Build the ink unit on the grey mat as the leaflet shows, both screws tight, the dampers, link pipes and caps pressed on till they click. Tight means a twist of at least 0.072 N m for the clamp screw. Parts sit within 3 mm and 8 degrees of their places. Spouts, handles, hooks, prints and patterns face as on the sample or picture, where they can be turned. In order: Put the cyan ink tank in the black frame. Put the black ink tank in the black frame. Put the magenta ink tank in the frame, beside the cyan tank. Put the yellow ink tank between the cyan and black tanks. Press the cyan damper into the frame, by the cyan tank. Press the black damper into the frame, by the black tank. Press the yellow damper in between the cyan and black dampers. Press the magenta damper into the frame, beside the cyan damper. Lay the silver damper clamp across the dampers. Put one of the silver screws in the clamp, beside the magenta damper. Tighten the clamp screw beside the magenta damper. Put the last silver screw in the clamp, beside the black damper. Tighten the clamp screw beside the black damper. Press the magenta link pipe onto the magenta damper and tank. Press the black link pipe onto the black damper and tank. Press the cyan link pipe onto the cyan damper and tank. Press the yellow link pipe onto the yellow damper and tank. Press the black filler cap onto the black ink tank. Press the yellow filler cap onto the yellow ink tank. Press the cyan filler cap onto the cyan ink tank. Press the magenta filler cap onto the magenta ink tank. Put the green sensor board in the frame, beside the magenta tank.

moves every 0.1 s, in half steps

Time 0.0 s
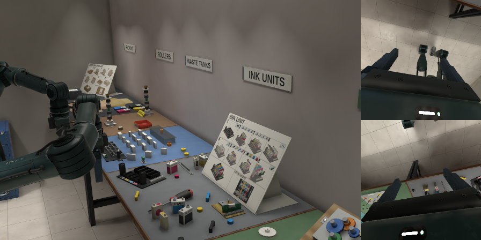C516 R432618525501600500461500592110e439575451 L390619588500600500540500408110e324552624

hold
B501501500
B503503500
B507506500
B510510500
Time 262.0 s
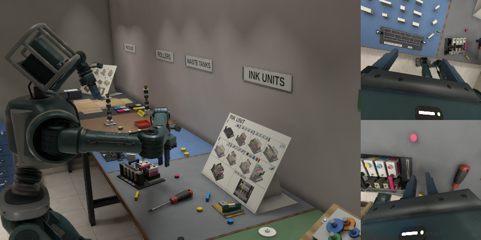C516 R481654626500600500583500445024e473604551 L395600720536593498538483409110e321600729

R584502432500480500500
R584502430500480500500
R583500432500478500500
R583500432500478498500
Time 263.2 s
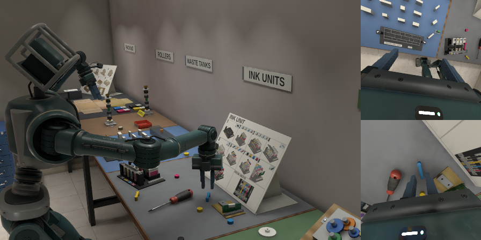C516 R522665592500600500598500480024e471607536 L395600720536593498538484409110e321600729

hold
hold
R500512500
R500526500500502500500
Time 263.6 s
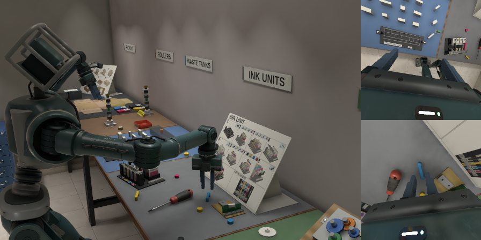C516 R521666592500600500598500481024e471607536 L395600720536593498538484409110e321600729

R500538502
R500540502
R500534500
R500524500
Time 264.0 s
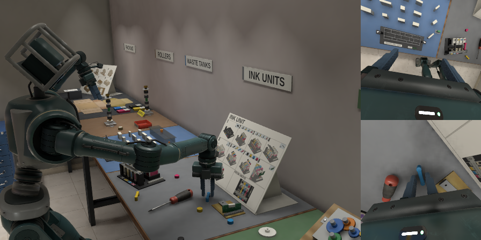C516 R521673592500600500598500480024e471610537 L395600720536593498538484409110e321600729

R500512500
R502504500
hold
R500500500500500498476
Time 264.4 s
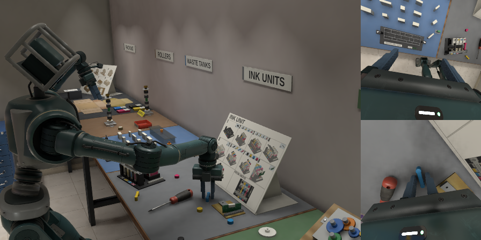C516 R522675592500600500598500480024e471611538 L395600720536593498538484409110e321600729

hold
hold
hold
hold
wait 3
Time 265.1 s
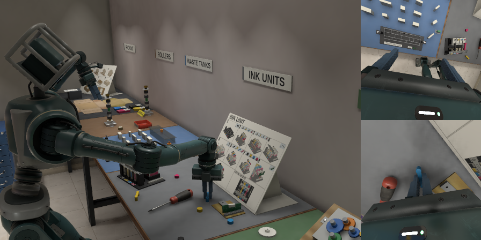C516 R522675592501600500598500480009e471611537 L395600720536593498538484409110e321600729

R500480500500502500500
R498456502500506500500
R491428507500512500500
R480416514500518502500
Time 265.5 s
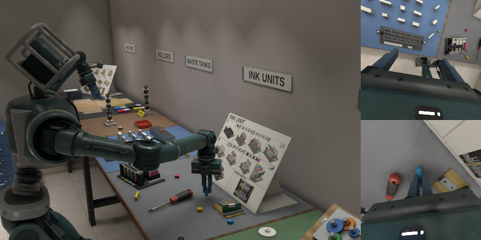C516 R521667593501600500597499475009e471608536 L395600720536593498538484409110e321600729

R458422532500522502500
R434444549500522500500
R419470560500522500500
R413490563500522502500
